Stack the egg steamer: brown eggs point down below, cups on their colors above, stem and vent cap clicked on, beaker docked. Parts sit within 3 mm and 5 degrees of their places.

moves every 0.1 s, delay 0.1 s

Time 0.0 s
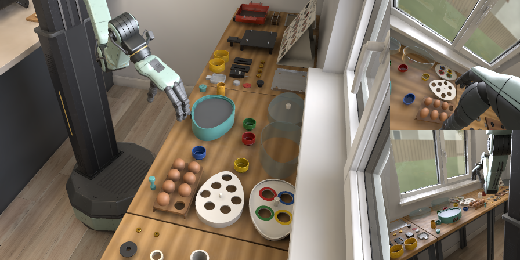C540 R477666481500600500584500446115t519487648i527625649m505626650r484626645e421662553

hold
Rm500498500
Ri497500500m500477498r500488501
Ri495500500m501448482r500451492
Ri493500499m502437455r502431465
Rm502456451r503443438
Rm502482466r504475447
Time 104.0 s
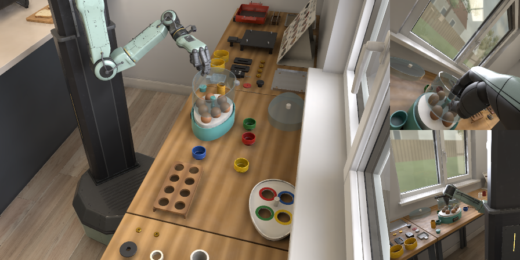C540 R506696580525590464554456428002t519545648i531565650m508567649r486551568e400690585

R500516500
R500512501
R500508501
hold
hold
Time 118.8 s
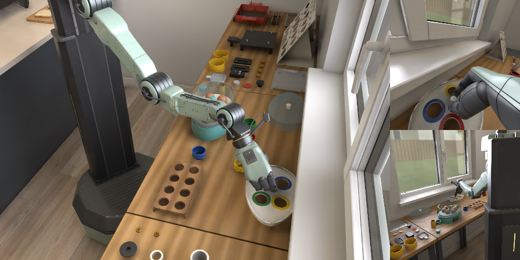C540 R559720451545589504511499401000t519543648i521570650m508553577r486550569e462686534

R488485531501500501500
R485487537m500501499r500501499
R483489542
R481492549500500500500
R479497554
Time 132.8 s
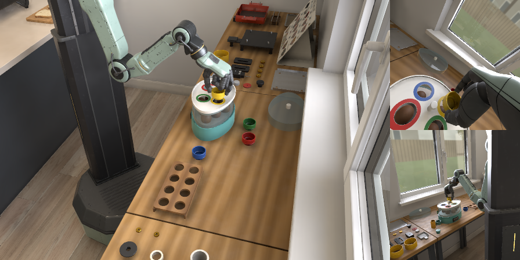C540 R520696546500600500596500471030t520523648i519589650m508554576r486551567e424687577

hold
hold
hold
hold
hold
R500501500501500500500
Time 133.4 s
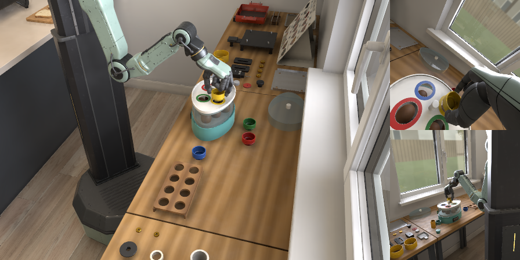C540 R520697546500600500596500471030t520523648i519589650m508554576r486551567e424687577

R500503500
R499503500
R499503500
R500505500
R500508500
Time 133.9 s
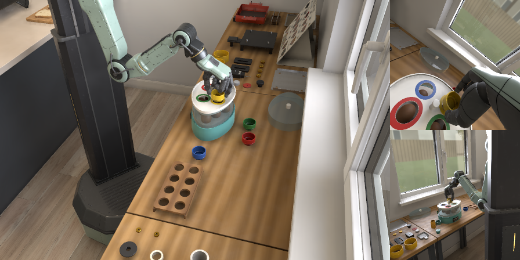C540 R520698546500600501596500471030t520523648i519589650m508554576r486551567e423687578

R500508500
R500507500
R500504500
Rt500510499i501491499r500501500
R500500500t500503500i500497500
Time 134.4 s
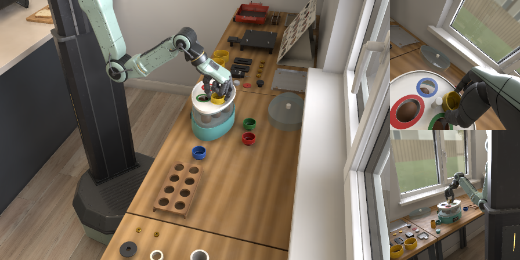C540 R520702546500600501596500471030t520523648i519589650m508554576r486551567e421688578

Rt500499500i500501500r500499500
Rr500499500
Rt500499500
Rt500499500i500501500
Rt500497500i500503500
Rt500496500i500504500
Rt500497500m500499503r500499502
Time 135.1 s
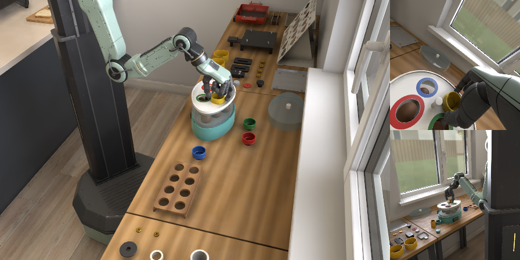C540 R520702546500600501596500471036t519518649i519593650m508554576r486551567e421688578

Rm500499507r500499506
Rm500500507r500497507
Rm500500507r500499507
Rm500500506r500500506
Rm500499505
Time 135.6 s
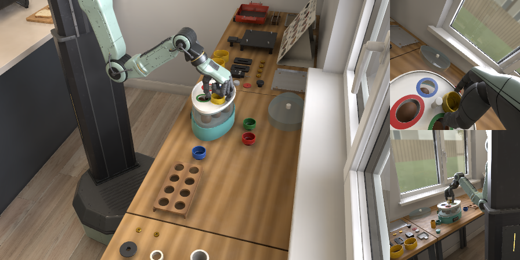C540 R520702546500600501596500471038t520517649i519595650m508553586r487548577e421688578

Rr500500503
R500497500t500499500i500502500m500500502
R499481498t500498500i500503500
R497466493
R488473473500503501500
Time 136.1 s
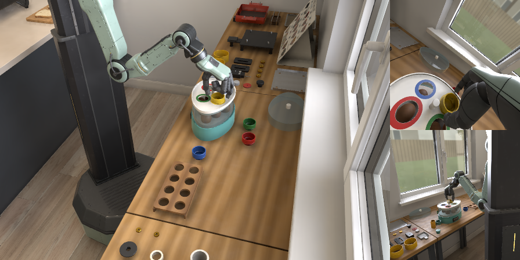C540 R520694545500600501596500471040t520515649i519597650m508553589r487548580e425687576

R479491453500505501500
R475509444500505500500
R475522445500505500500
R476532449499505500500
R479539454499505500500
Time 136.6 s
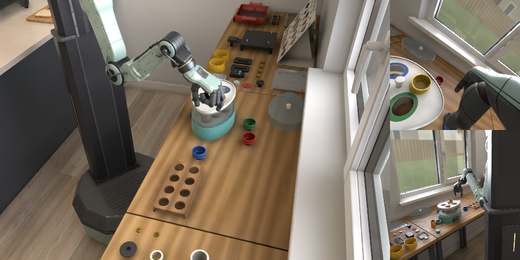C540 R507700517500600501593500462041t520515649i519597650m508553589r487548580e421687570

R483547463499504500500
R487553471499503500500
R492550483
R496539493498501500500
R499522499
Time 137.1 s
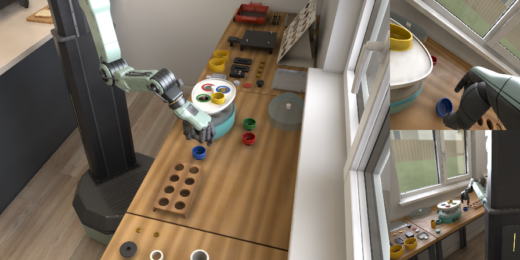C540 R501725503500600501591500458041t520515649i519597650m508553589r487548580e415688572

hold
R501501501
hold
hold
hold
R500507500
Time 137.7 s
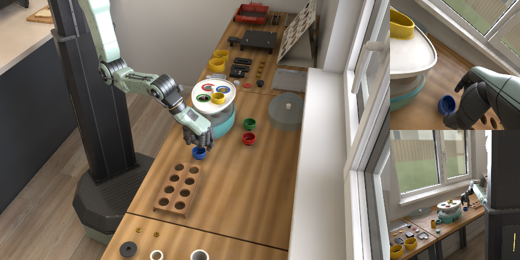C540 R501727503500600500591500458041t520515649i519597650m508553589r487548580e415688573

R500514500
R500516500
R500515500t500502500i500498500
R500511500t500506500i500495500
R500506501t500509500i500491500
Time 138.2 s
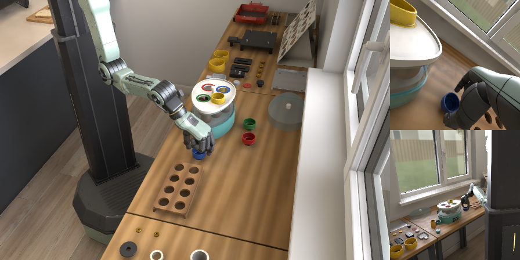C540 R501734503500600500591500458039t520516649i519596650m508553589r487548580e414689574

Rt500505500i500498500
Rt500503500i501496500m500500499r500500499
R500500500t500507499i501492499m500500496r500500497
Rt501511498i502487498r500500496
Rm500500496r500500496
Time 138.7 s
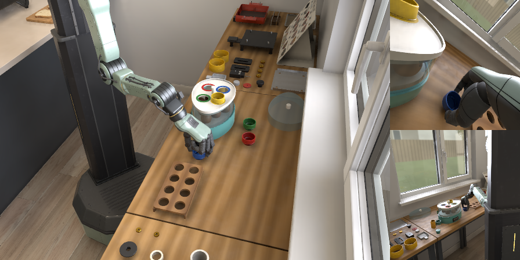C540 R501735503500600500591500458030t519522649i520590650m508553587r487548578e414689574

Rt501513498i501487498m500500496r500500497
Rm500500496r500500497
Rm500500496r500501497
R500497500m500500496r500501497
R500486500m500500496r500501497
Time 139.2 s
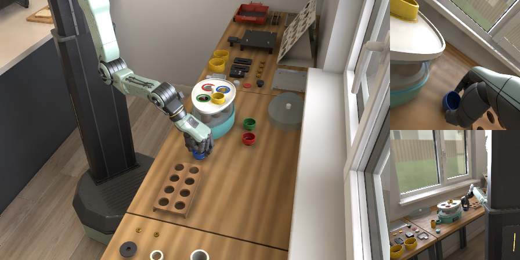C540 R501735503500600500591500458029t519523648i519589649m508553580r487549572e414689574

R500472501
R501456503m500501497r500501497
R503445506
R506441512
R509442519r500501499
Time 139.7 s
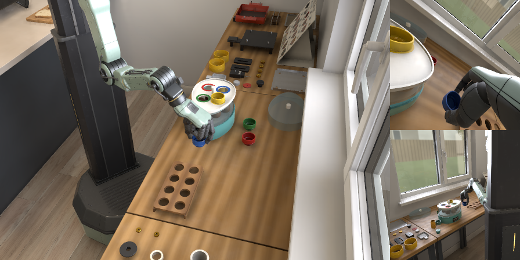C540 R502713505501600499591499458030t519523648i519589649m508554576r486550568e417688571

R512447528
R515453536
R518460544
R521468549
R523477553501499500500
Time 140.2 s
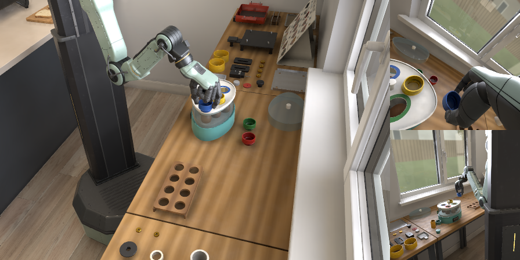C540 R510687525500600499591499458030t519523648i519589649m508554576r486551567e427686571

R523485556
R523494557
R523502557
R522514553501499500500
R519526546
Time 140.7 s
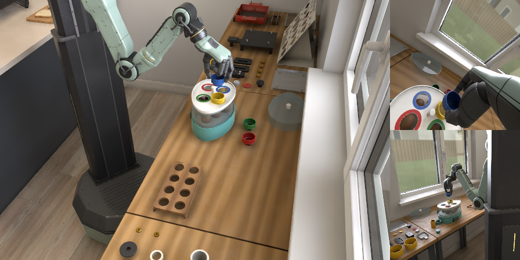C540 R522683556500600499591499458030t519523648i519589649m508554576r486551567e432685580

R511532527
R503532509
R500520500
R499507499
hold
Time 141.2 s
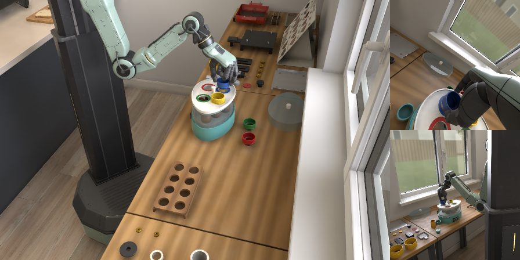C540 R526697566500600500591500459030t519523648i519589649m508554576r486551567e426687583

hold
hold
hold
hold
hold
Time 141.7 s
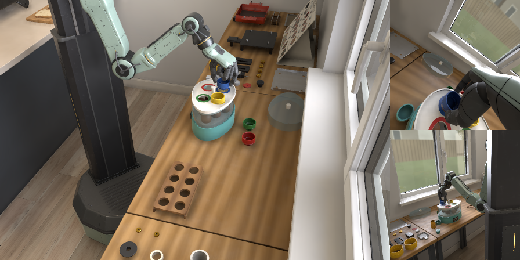C540 R526697566500600500591500459030t519523648i519589649m508554576r486551567e426687583

R500501500
R499503499500500501500
R499503499
R500503499
R500505500
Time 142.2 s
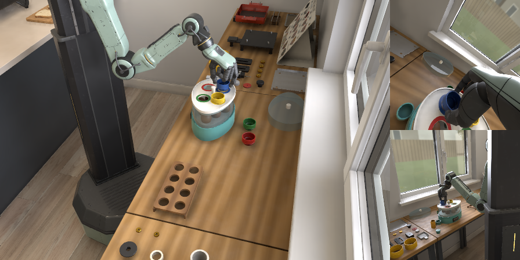C540 R526698566499600500591501459030t519523648i519589649m508554576r486551567e425687583

R500507500
R500508500
R500508500
hold
Rt501510499i501491499
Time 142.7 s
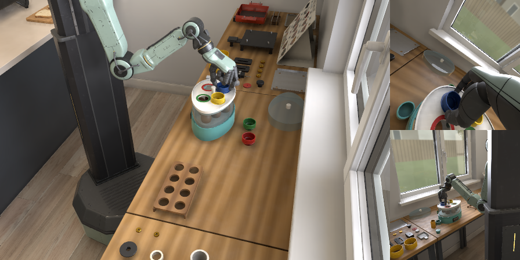C540 R526702566499600500591501459030t519523648i519589649m508554576r486551567e423688583

Rt500503500i500497500
Rt500499500i500501500
hold
Rt500499500
Rt500499500i500501500
Rt500497500i500503500
Rt500497500i500504500
Ri500502500m500499503r500499503
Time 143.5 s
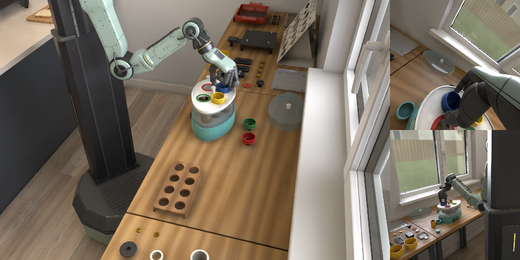C540 R526702566499600500591501459035t519519649i519593650m508554576r486551567e423688583

Rm500498508r500499506
Rm500498509r500499506
Ri500501500m500500507r500499507
Rm499501506r500499506
Rr500499505
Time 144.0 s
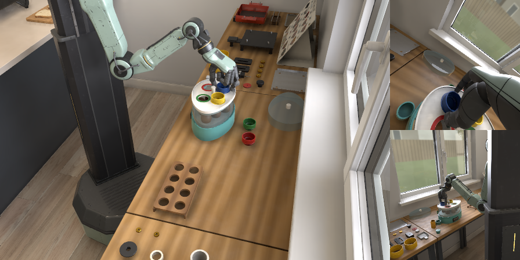C540 R526702566499600500591501459037t519517649i519595650m508552586r487549576e423688583

Rm500500503
R500497500
R501484499
R503471494t500498500i500502500
R512471478t500497500
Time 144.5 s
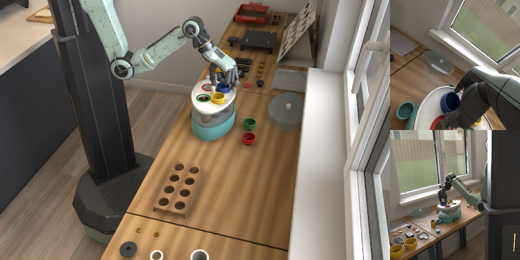C540 R526697565500600500591500459037t519517649i519595650m508552589r487549579e428687582

R522478461
R527492453
R528505451500501500500
R527516452
R525525456
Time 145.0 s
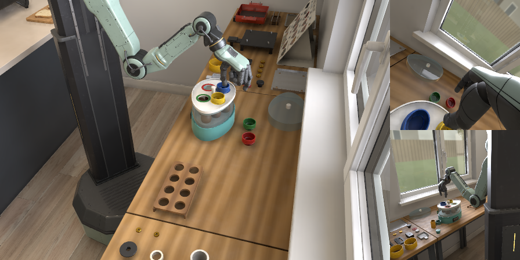C540 R539691543499600501591501459041t519515649i519597650m508552589r487549579e443680572

R521536462
R518544468499501498500
R513551477
R508554485
R503547493
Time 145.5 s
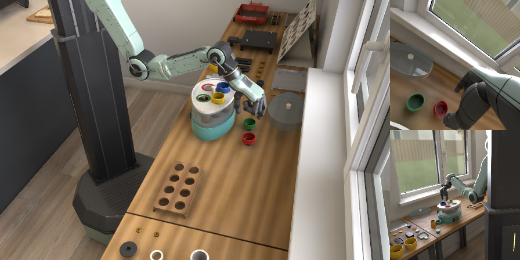C540 R550714525499600501591501458041t519515649i519597650m508552590r487549579e445679567

R500536498
R499520501
R500507501
hold
R500500501
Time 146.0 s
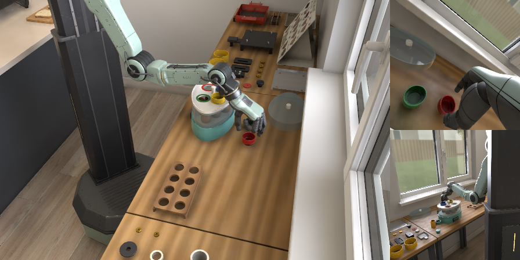C540 R550727523500600500591500458041t519515649i519597650m508552590r487549579e443680567

hold
hold
hold
R499507500
R499514500
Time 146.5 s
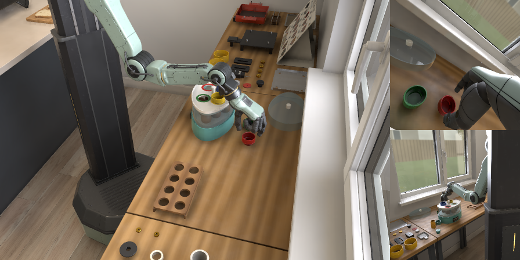C540 R550728524500600500591500458041t519515649i519597650m508552590r487549579e443680568

R499517500
R500516500t500502500i500498500
R500511500t500506500i500495500
R500505500t500509500i500491500
Rt501500500i500499500
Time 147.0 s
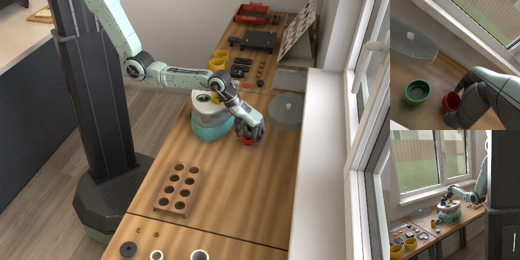C540 R550735524500600500591500458033t519520649i519592650m508552590r487549579e443680568

Rt501504500i501496500m500500499r500500499
Rt501509499i502491499m500500496r500500496
Rt501513498i502487498
Rm500500496r500500496
Rt501512498i501488498m500500496r500500497
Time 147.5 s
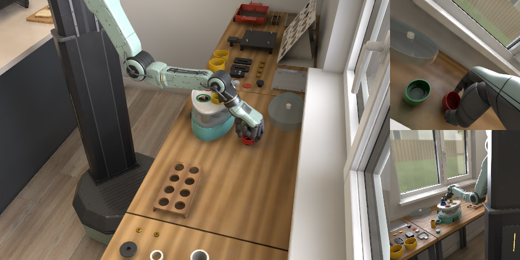C540 R550735524500600500591500458029t520522648i520589649m508552585r487549575e442680568

Rm500500496r500500497
Rm500500496r500501497
R500498500m500500496r500501497
R499487501
R499473502m500501497r500501497
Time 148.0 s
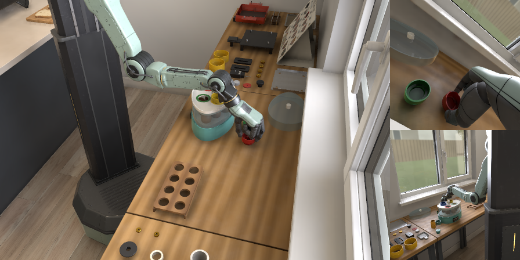C540 R550732524500600500591500458029t520523648i520589649m508552579r487550571e442680568

R497458504500498501500
R494448506500496501500
R491446511500493500500m500501498r500501499
R486448517500490500500
R481451523500486501500
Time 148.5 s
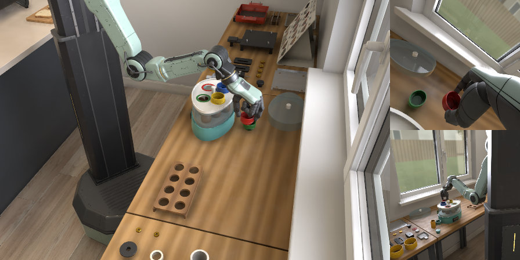C540 R546706529501600499594499467030t520523648i520589649m508554576r487551568e442680568

R477455528501482501500
R473461532501479501500
R470467536501476501500
R468473539501474501500
R466479541501472501500
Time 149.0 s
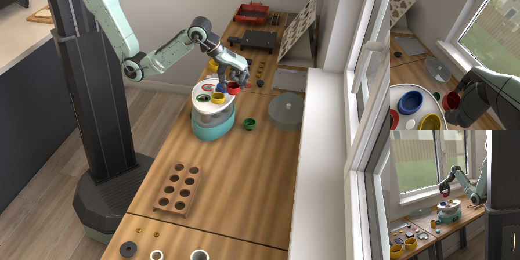C540 R530685547501600499600499508030t520523648i520589649m508554575r487552568e439682569

R464488543501471502500
R464497543501471502500
R468514539501473501500
R475529532502477501500
R485534518502486501500
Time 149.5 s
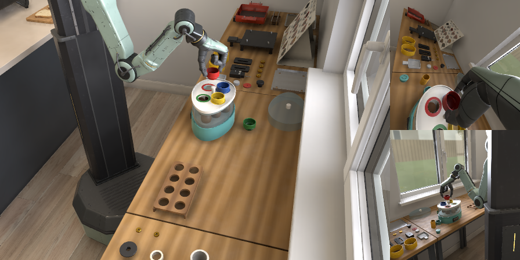C540 R513688569501600499583500555030t520523648i520589649m508554575r487552568e429686574

R495531506501495501500
R499518501
R500506500
hold
hold
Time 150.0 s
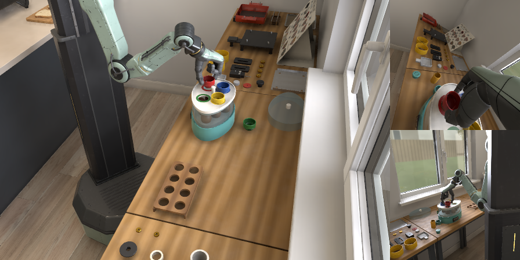C540 R511697570500600500581500559030t520523648i520589649m508554575r487552568e424687577

hold
R501501500
R501502500
R500503500
R500504500
R500506500
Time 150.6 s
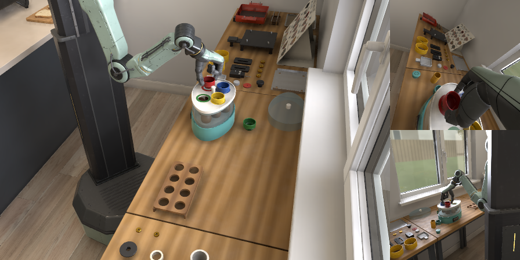C540 R511698570500600500581500559030t520523648i520589649m508554575r487552568e424687577

R500507500
R499508500
R499508500
hold
R500501500t501509499i501491499
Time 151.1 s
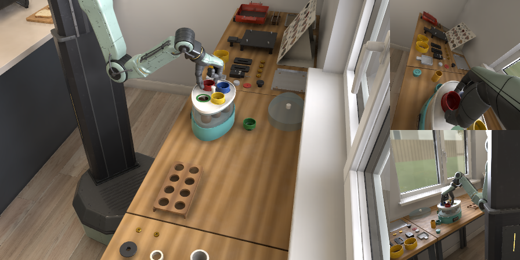C540 R511702570500600500581500559030t520523648i520589649m508554575r487552568e422688578

Rt500503500i500497500
Rt500499500i500501500
hold
Rt500499500i500501500
hold
Rt500497500i500503500
hold
Rt500497500m500499502r500499502
Ri500501500m500499507r500498506
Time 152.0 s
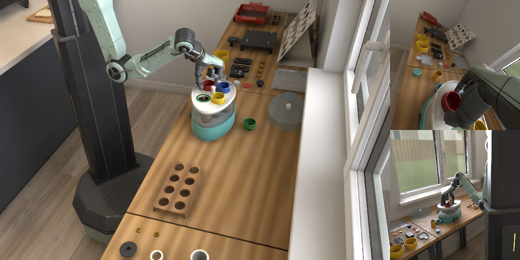C540 R511702570500600500581500559037t520518649i519594650m508554576r487551568e422688578

R500499500r500499506
Ri500501500m500500507r500499507
Rm500500507r500499506
Rm500499506
Rm500500504r500499502
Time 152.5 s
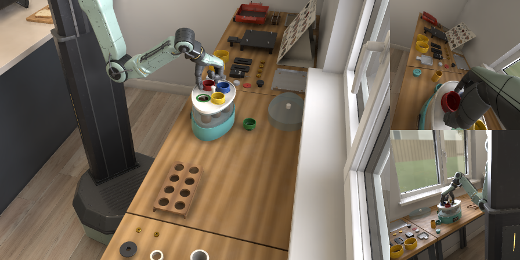C540 R511702570500600500581500559038t520517649i519595650m508553588r487549578e422688578

R501497500501501500500t499498500i500502500r500500501
R503482498501504500500i500503500r500500501
R507466496500510500500t500498500
R515464492500520500500
R522470488500529500500
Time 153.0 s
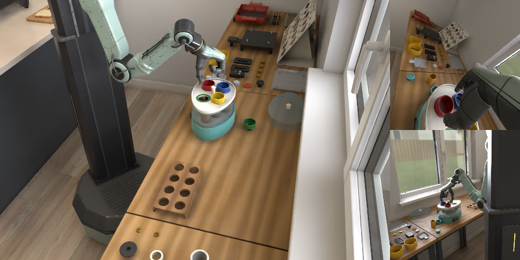C540 R515690568500600501590499544041t519515649i519598650m508553589r487549580e428686576

R525479487500533500500
R525486487499534500500
R525492486499535500500
R525496486499534500500
R525500486499534500500
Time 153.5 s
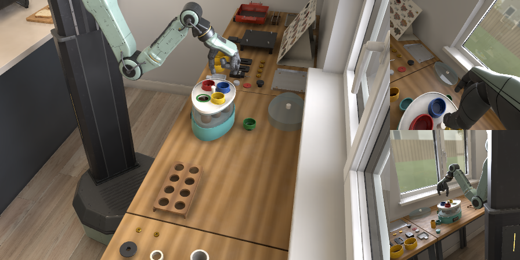C540 R529682561500600501598500480041t519515649i519598650m508553589r487549580e437683577

R525504486499534500500
R525508487499534500500
R525512487499534500500
R525520486499534500500
R525527486499533500500
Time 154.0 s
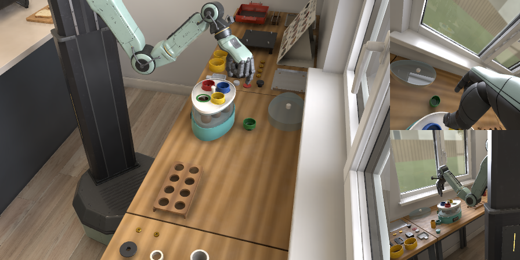C540 R543688553500600501565501424041t519515649i519598650m508553589r487549580e449678581

R522535488499529500500
R519541490499525500500
R514549492499521500500
R510558494499515500500
R506558496499509500500
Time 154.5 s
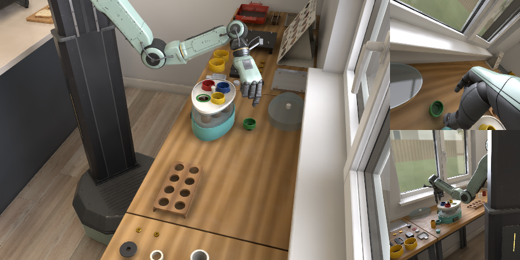C540 R553712548500600500525500403041t520515649i519598650m508553589r487549580e458674582

R502549498499504500500
R499533500
R498515500500500499500
R499504500
R499501500
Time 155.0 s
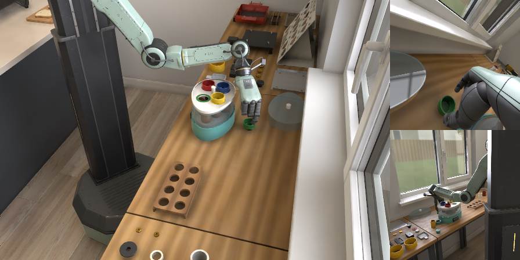C540 R554726547500600500521500402041t520515649i519598650m508553589r487549580e457674582

hold
hold
hold
R499507500
R499515500500500501500
R499517500
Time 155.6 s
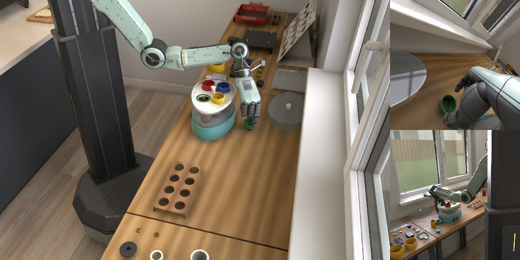C540 R553730547500600500521500402041t520515649i519598650m508553589r487549580e457674582

R501515500t500502500i500498500
R500511500t500506500i500495500
R500505500t500509500i500492500
Rt500509500i500490500
Rt500502500i500497500r500500499
